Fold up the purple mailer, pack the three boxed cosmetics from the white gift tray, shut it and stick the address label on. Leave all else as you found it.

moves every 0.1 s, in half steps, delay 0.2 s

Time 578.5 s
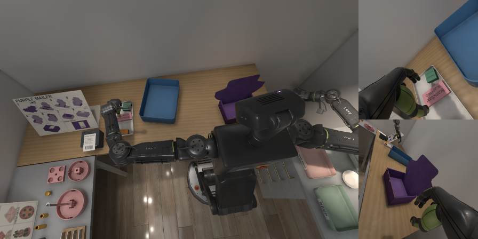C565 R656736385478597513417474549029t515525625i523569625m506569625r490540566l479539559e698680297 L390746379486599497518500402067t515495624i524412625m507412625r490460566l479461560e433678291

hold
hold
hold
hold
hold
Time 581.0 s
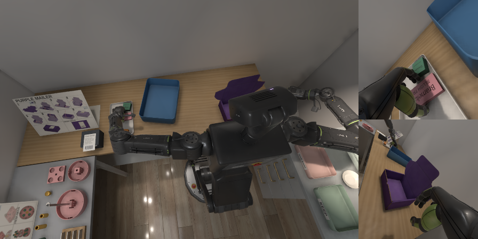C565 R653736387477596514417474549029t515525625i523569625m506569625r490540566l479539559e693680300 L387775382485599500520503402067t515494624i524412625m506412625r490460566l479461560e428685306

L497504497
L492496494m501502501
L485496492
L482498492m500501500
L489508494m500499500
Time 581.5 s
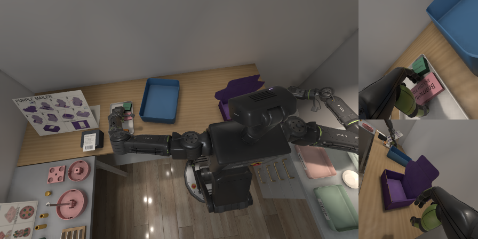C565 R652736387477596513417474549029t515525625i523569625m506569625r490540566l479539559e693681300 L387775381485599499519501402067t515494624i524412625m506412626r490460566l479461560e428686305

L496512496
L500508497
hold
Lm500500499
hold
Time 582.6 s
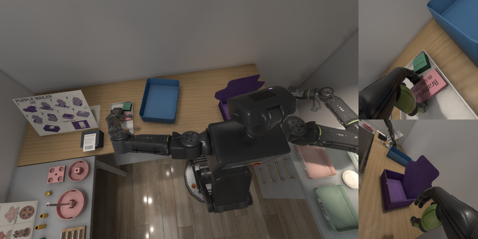C565 R652736387477597513417474549029t515525625i523569625m506569625r490540566l479539559e693680300 L384776380486599498519500402052t515487625i524420626m506421626r490460566l479461560e429687306

L500496500m500508498r500500497
L500476500t501483498i499510499m499510498r500500497l501499497
L499448501t501483498m499511498r500500497
L499416501r500500497l500500498
L500394500t501482497m500509498r500500497l500500498
L499386499
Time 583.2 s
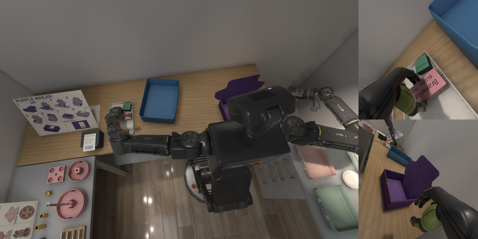C565 R652736387478597513417474549029t515525625i523569625m506569625r490540566l479539559e693681300 L384772380486599497519500402050t515486624i523420625m506421625r490460562l479460555e428685304

L509396497500502500500r500499497l500499498
L551436493500514500500
L597478486500528500500
L620500482500536500500t500482497r500499499l500499499e509500448
L622502482499538499500
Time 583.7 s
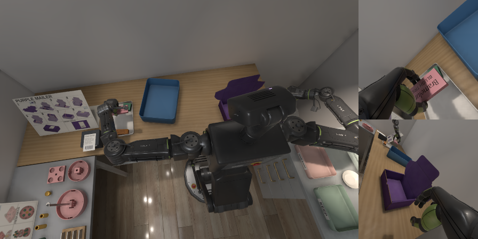C565 R652736387478597513417474549029t515525625i523569625m506569625r490540566l479539559e693680300 L386747380486599498517501401050t515486624i523421625m506421625r490460558l478459553e428679292

L624502483499538499500
L624500483500536497500r499499499l500500499
L622504482500536497500
L622504482500538497500
L624504483500538497500
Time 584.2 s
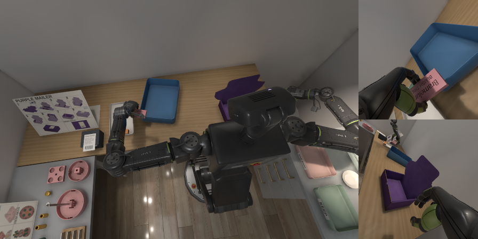C565 R652736387477597513417474549029t515525625i523569625m506569625r490540566l479539559e693681300 L421747375485599503481500402050t514486624i523421625m506421625r490458557l478458551e430678280

L622502482499538499500
L622502482499536499500
L621502483500536497500
L622502484500536497500
L621502486499536499500
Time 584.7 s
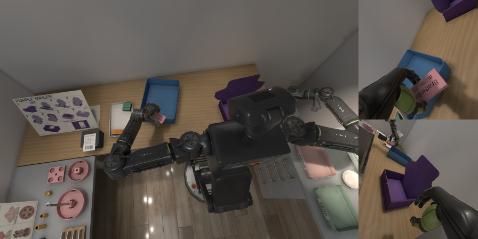C565 R652736387477597513417474549029t515525625i523569625m506569625r490540566l479539559e693681300 L454748370487599507449499414050t514486624i523421625m506421625r489458556l478458551e431677278

L621500489499534499500
L621500491500532497500
L619502496501530499500
L617502500500528500500e497510615
L620500506499526499500e508498638
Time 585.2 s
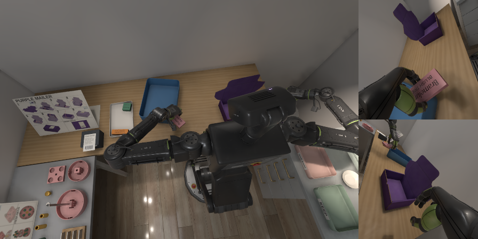C565 R652736387477597513417474549029t515525625i523569625m506569625r490540566l479539559e693681300 L487749367491599511424500436050t514486624i523421625m506421625r489458556l478458551e428680291

L617500511501522499500e523500645
L620502511501520499500e539518644
L621500516501520499500
L620500520500516497500
L618500524500514497500
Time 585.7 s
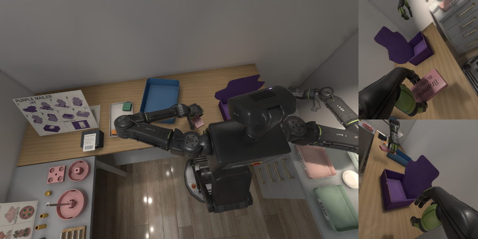C565 R652736388477597513417474549029t515525625i523569625m506569625r490540566l479539559e693681300 L520750369493599513411500455050t514486624i523421625m506421625r489458556l478458551e433683327

L615500530500512500500
L614500531500510500500e603518598
L613500534501508499500e606510584
L613500537501508499500e607510570
L612500538501506499500e608510558
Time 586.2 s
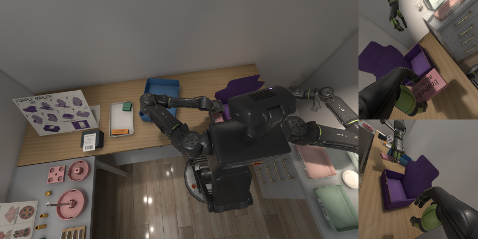C565 R653736388477597513417474549029t515525625i523569625m506569625r490540566l479539559e693681300 L552751376494599513406499467050t514486624i523421625m506421625r489458556l478458551e457690360

L610500539501506499500e609506546
L610500539501506499500e611506536
L610500539501506499500e611502528
L610500539501506499500e611510517
L603498538503504497500e602538501
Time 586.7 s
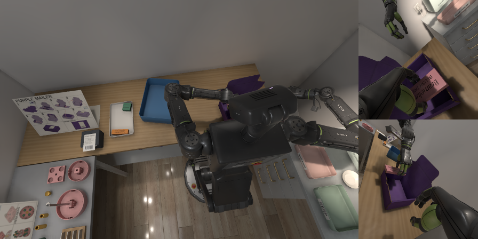C565 R652736388477597513417474549029t515525625i523569625m506569625r490540566l479539559e693680300 L584751387495599513404499473050t514486624i523421625m506421625r489458556l478458551e488691375

L563498523e562540494
Le520522495
hold
hold
hold
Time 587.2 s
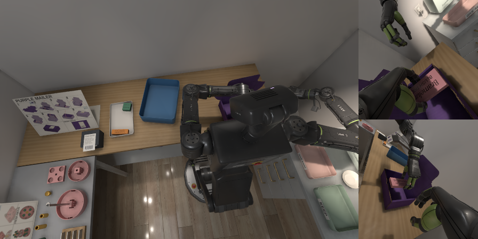C565 R653736388477596513417474549029t515525625i523569625m506569625r490540566l479539559e693680300 L605752395496599514403500476050t514486624i523421625m506421625r489458556l478458551e508697376

hold
L499534520500506500500e509536489
L497572538500508500500e514572476
L496598528e517582468
L497598508e515568469
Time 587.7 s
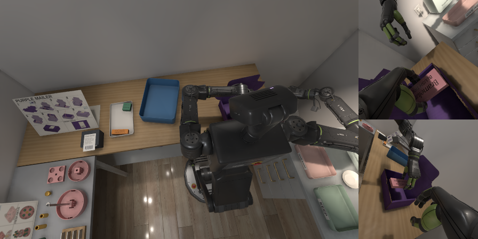C565 R652736388477596513417474549029t515525625i523569625m506569625r490540566l479539559e693680300 L605753396497599514403500476050t514486624i523421625m506421625r489458556l478458551e508700375

L497568497e512546478
L499532496e508528485
L500514497e508520488
L499510499e506518489
L499506499
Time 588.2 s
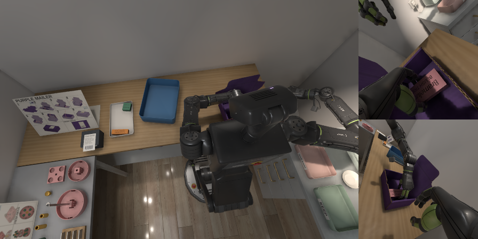C565 R652736388477596513417474549029t515525625i523569625m506569625r490540566l479539559e693681300 L604775401497599514402500479050t514486624i523421625m506421625r489458556l478458551e511716369

hold
hold
L497498497
hold
Lt501488499i500506500m500506499r500499500
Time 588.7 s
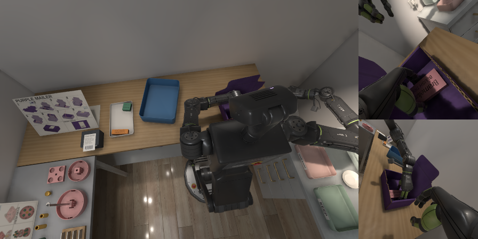C565 R652736388477596513417474549029t515525625i523569625m506569625r490540566l479539559e693681300 L604777401497599514402500479050t514486624i523421625m506421625r489458556l478458551e511719367

Lt500497500i500501500m500501500r500499500
Lt500502500i500499500m500499500r500501500
Lt500503500i500496500m500496500r500501500
Lt500506500i500493500m500494500r500501501l500500501
Lt500516500i500484500m500484500r500501504l501501504
Lt501513500i500488500m500487500l501503504
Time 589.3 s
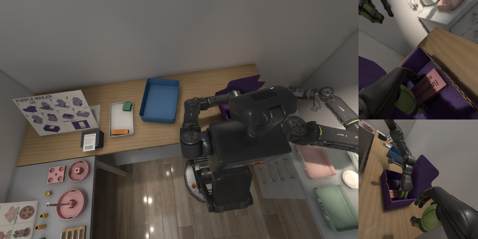C565 R652736388477596513417474549029t515525625i523569625m506569625r490540566l479539559e693681300 L604777401497599514402500479056t514489624i524418626m506418625r490458556l478458551e511719367

Lr500501507l500501504
Ll500500502
Lr500500504l501500502
L499490499r500500502l501500502
L499464499r500500502
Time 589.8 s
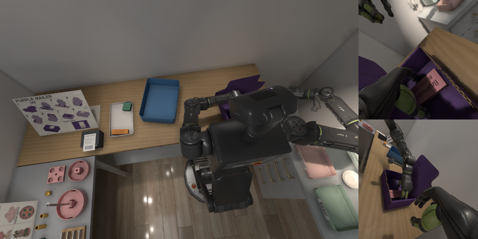C565 R652736388477596513417474549029t515525625i523569625m506569625r490540566l479539559e693681300 L604777401497599514402500479083t515502625i524404626m506404625r490460564l478460556e511719367

L499436499l500500502
L497416497
L497410497
L499408499l500500501e498446524
L482418495500498500500e482434528
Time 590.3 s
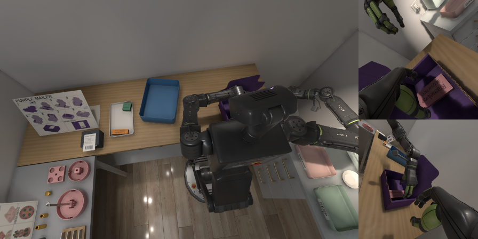C565 R652736388477596513417474549029t515525625i523569625m506569625r490540566l479539559e693681300 L604763400497599514402500479083t515503625i524404626m506404625r490460566l478461559e509714370

L435448486500490500500e437456515
L392476478497482500500e400488495
L373486476497478500500e386500480
L372488474500476500500e389514466
L375488474500476500500
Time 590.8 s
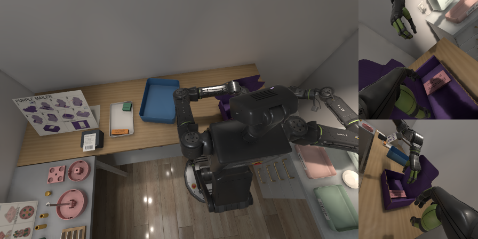C565 R652736388477596513417474549029t515525625i523569625m506569625r490540566l479539559e693680300 L589748398496599514405500470083t515503625i524404626m506404625r490460566l478461559e496703374

L376488473499476501500
L375488474499478501500
L373490476499478501500
L373490476499478501500
L372490474499476501500
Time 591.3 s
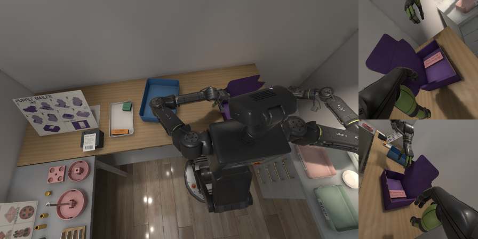C565 R653736388477596513417474549029t515525625i523569625m506569625r490540566l479539559e693681300 L554745391494599513413501450083t515503625i524404626m506404625r490460566l478461559e465704361

L374492473499476501500
L375492474499478501500e417458394
L375494474500478500500
L375496474500478500500
L375500474499478501500
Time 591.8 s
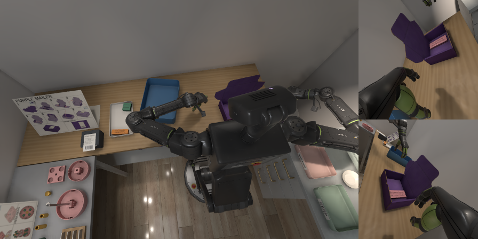C565 R652736387477596513417474549029t515525625i523569625m506569625r490540566l479539559e693681300 L520742384491599511426501433083t515503625i524404626m506404625r490460566l478461559e439697335

L376500476499478501500
L375502477499476501500
L373506476499476501500
L375508474500478500500
L376508476500478500500
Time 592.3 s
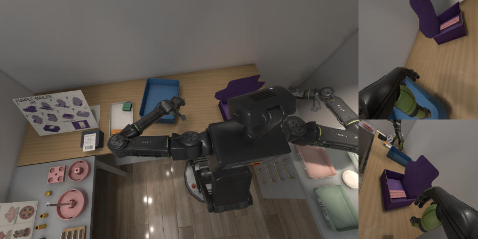C565 R652736387477596513417474549029t515525625i523569625m506569625r490540566l479539559e693681300 L486742377488599508443500418083t515503625i524404626m506404625r490460566l478461559e428684302

L376510479499478501500
L378514477497478500500
L376514476500478500500e514478457
L376516476500476500500e511486465
L378516477500476500500e508492476
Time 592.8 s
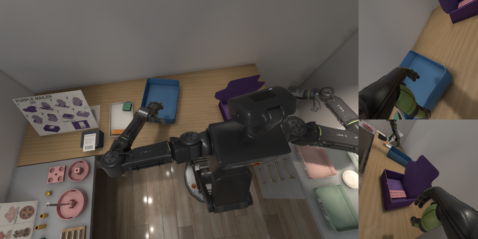C565 R652736387477596513417474549029t515525625i523569625m506569625r490540566l479539559e693681300 L452745370487599505461500408083t515503625i524404626m506404625r490460566l478461559e430672280

L376516479499478501500
L375516477499478501500
L378514477500478500500
L376516476499478501500
L378516477499478501500
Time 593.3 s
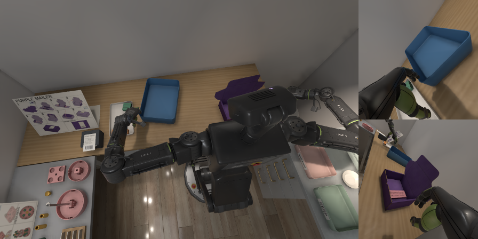C565 R652736387477596513417474549029t515525625i523569625m506569625r490540566l479539559e693680300 L418750364487599503482500402083t515503625i524404626m506404625r490460566l478461559e432669274

L379516479500478503500
L395514481500480503500
L440506488
L483500497500496500500
hold
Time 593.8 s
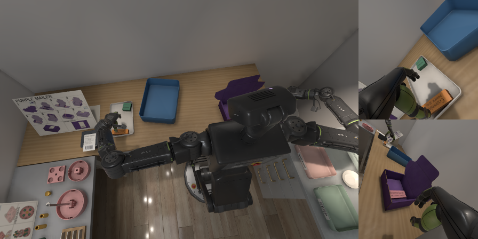C565 R652736387478597513417474549029t515525625i523569625m506569625r490540566l479539559e693680300 L387754358486599500502500400083t515503625i524404626m506404625r490460566l478461559e430674279

L504498502
hold
hold
L501500501
L503500503
hold
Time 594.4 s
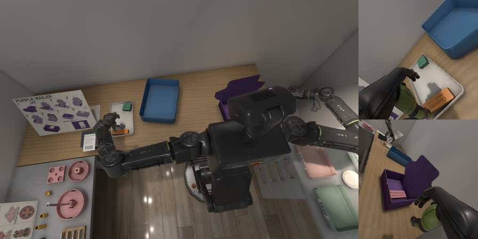C565 R652736387478597513417474549029t515525625i523569625m506569625r490540566l479539559e693680300 L386754358486599500502500400083t515503625i524404626m506404625r490460566l478461559e430674280

hold
L489528500t500498500i500501500m500502500
L479558501t500496500i500504500m500505500
L476570501t500496500
L477566499t500496500i500504500
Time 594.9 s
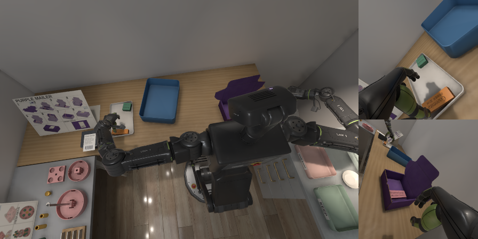C565 R652736387477596513417474549029t515525625i523569625m506569625r490540566l479539559e693680300 L385758358486599500502500400081t515501625i524405626m506405625r490460566l478461559e430675281

L486544500t500494500i500502500m500503500r500500499
L494524500t500499500m500501500r500500499
L500512503t500494500i500503500m500504500l501500499
L503508506t499502500i500501500m500499500r500500501l501500500
L503510509m500499500r500500501
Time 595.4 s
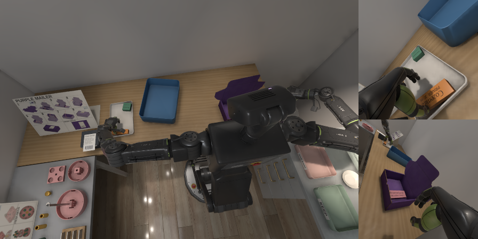C565 R652736387478597513417474549029t515525625i523569625m506569625r490540566l479539559e693680300 L381771358486599500502500400071t515496625i523409626m506410625r490460566l478461559e428681291

L501514510i500499500
L501520507t501499500
L501526504
L500524503t502495501
Lt503494501
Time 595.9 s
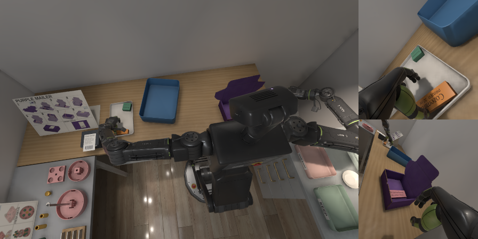C565 R653736387477596514417473549029t515525625i523569625m506569625r490540566l479539559e693680300 L381772360486599498503499400076t513501624i523410626m506410625r490460566l479461559e428682294

L501524504504502499500t504493501
Lt504492501
hold
L504520502t504491501
L506508497t504490502
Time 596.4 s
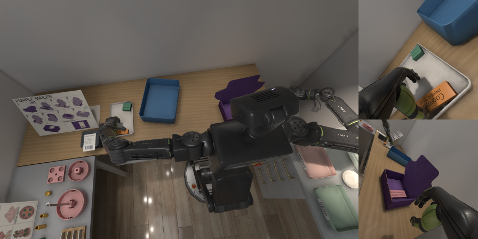C565 R653736387477596514417473549029t515525625i523569625m506569625r490540566l479539559e693680300 L380772360485599497505497400075t514501624i523410626m506410625r490460566l479461559e428683295

L506496495
L507500496t504491501
L507508496
hold
Lt503496501
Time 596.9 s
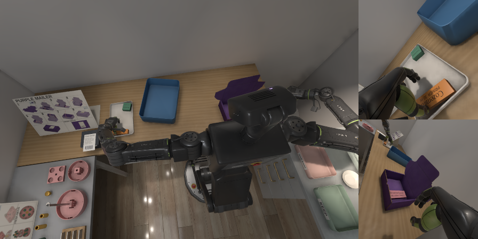C565 R652736387478597513417474548029t515525625i523569625m506569625r490540566l479539559e693680300 L380772358485599498503498400070t515495625i523410626m506410625r490460566l479461559e428681292

L505510512
L504510519t504498501
L503510521
L505510520t505495500
hold
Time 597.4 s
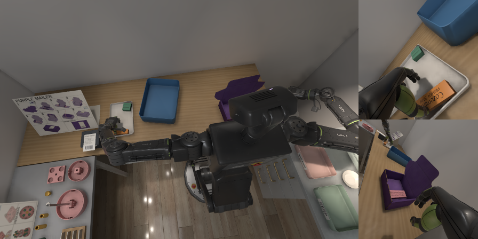C565 R653736387477596514417474548029t515525625i523569625m506569625r490540566l479539559e693680300 L381772360485599498503499400073t514499625i523410626m506410625r490460566l479461559e428682293

L504512507t505489501
L504520504t506487501
L506528503t505487501
L507530504t506486501
Lt506486501
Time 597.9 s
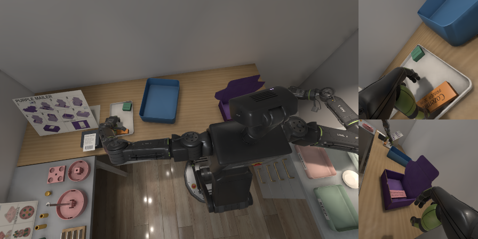C565 R653736387477596514417473548029t515525625i523569625m506569625r490540566l479539559e693680300 L380772361485599498504498400076t514501624i523410626m506410625r490460566l479461559e428682295

Lt507486501
Lt508485501
L507524504
L506502500t508484501
L504482496t508484501
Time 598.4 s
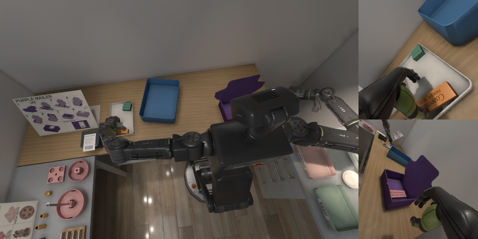C565 R653736387477596514417473548029t515525625i523569625m506569625r490540566l479539559e693680301 L380772360486599497505497400075t513500624i523410626m506410625r490460566l479461559e428683296

L504480493t507486501
L506490483t503495501
L508504488t496508500
L504512496t494512500
L503510503t494511499
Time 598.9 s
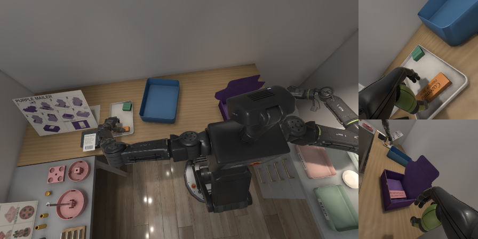C565 R652736387478597513417474549029t515525625i523569625m506569625r490540566l479539559e693680300 L381771358486599499503499400059t521484625i523410626m506410625r490460566l479461559e428680291

hold
L500500511
L499498520
L502496526
L502496523
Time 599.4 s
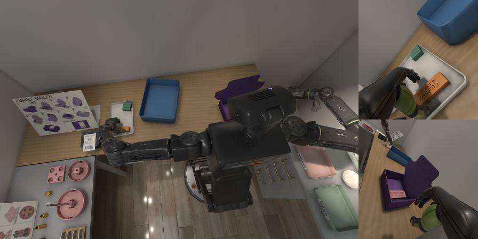C565 R652736387478597513417474549029t515525625i523569625m506569625r490540566l479539559e693680300 L381773359486599499503500400072t515497624i523410626m506410625r490460566l479461559e428681292

L501498513
hold
L502498493
L502500485
hold
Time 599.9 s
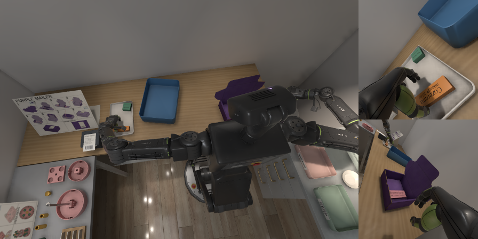C565 R652736387478597513417474549029t515525625i523569625m506569625r490540566l479539559e693680300 L381772363486599499503500400072t515497624i523410626m506410625r490460566l479461559e428683295

L500498494
hold
hold
hold
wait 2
L501498499
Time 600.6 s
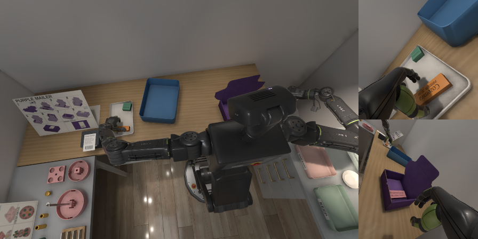C565 R652736387478597513417474549029t515525625i523569625m506569625r490540566l479539559e693680300 L381773360486599500503500400072t515497624i523410626m506410625r490460566l479461559e428682293

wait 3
L507504499t500488500i500511500m500512500
L511506498500498500500t500487500
L513508496t500488500i500510500m500512500
L513508496t500490500i500512500m500512500
L516508496t500491500i500512500m500512500
L514506498t500491500i500511500m500507500
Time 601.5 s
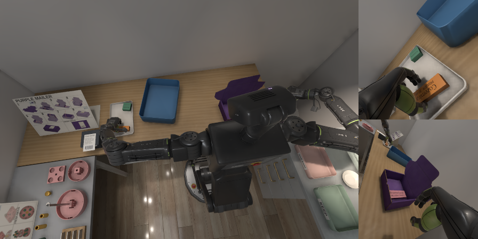C565 R652736387478597513417474549029t515525625i523569625m506569625r490540566l479539559e693680300 L383774360486599499504500400049t515485624i523421626m506422626r490460566l479461559e428682293

Lt500492500m500506500
L504500499t501496499i500503499m500503499r500500499
Lt502490497i499505498m500506497r500500497l500500497
Lt502485495i499508497m500508496
Lt502485496m500507497r500500497
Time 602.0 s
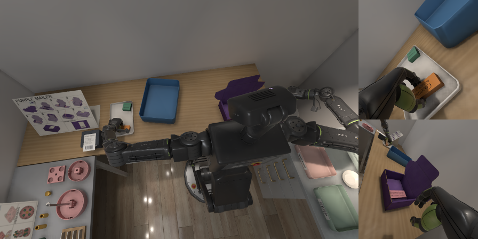C565 R652736387477597513417474549029t515525625i523569625m506569625r490540566l479539559e693680300 L385775359486599499504500400031t514478625i524432626m506432626r490460566l479461559e428681292

Lt502483496i499509498m499509497r500500497l501500498
Ll501499498
L500494500r500500497l501499498
L499474501m500508498r500500497l500500498
L499448501
